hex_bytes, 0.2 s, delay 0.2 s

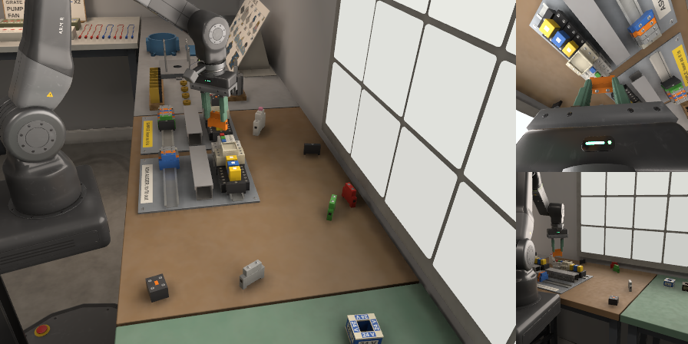R -97 488 1041, 4 100 8, -91 0 42, 37. Base. Camera 1494, 2 54 84, 100 -3 0

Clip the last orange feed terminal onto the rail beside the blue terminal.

96D9BA87C7D87F8562C11800800800
